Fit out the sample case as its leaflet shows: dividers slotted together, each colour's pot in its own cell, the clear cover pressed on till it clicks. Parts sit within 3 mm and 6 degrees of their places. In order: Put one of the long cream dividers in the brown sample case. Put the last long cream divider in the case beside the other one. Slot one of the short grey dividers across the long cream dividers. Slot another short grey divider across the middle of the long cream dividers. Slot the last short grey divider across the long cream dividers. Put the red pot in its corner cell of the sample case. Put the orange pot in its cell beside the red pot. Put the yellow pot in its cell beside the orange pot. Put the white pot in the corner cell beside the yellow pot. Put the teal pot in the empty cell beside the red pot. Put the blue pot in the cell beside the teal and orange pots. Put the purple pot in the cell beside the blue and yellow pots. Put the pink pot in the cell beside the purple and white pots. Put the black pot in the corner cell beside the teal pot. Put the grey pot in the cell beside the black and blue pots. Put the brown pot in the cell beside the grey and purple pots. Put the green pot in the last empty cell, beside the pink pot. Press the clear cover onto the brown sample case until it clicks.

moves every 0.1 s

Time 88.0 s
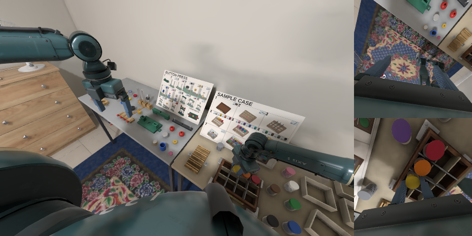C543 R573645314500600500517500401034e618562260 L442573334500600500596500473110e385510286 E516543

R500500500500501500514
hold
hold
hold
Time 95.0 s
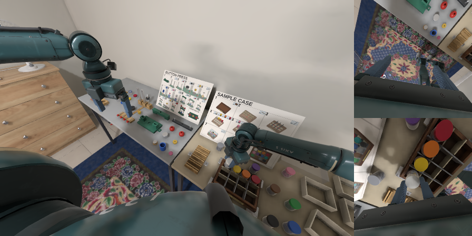C543 R564639320500600500516500401034e613561267 L442573334500600500596500473110e385510286 E516543

R500514500
R500515500
R500512500
R500507500
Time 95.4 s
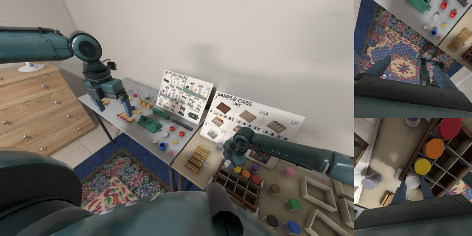C543 R564644320500600500516500401034e611564268 L442573334500600500596500473110e385510286 E516543

R500503500
hold
hold
R500500500500499500514
hold
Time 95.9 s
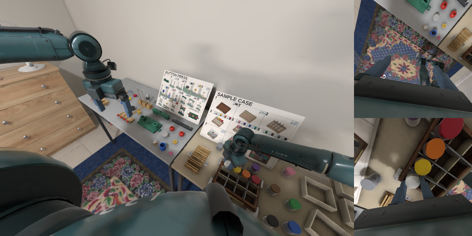C543 R564645320500600500516500401034e611564268 L442573334500600500596500473110e385510286 E516543

R500500500500500500500
hold
R500495500
R500484500
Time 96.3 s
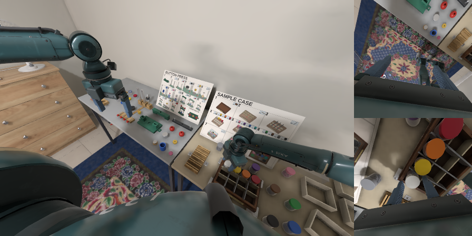C543 R564644320500600500516500401048e611564268 L442573334500600500596500473110e385510286 E516543

R503469499500501500500
R507455496500503500500e514475494
R516448491500505500500
R525449485500507500500
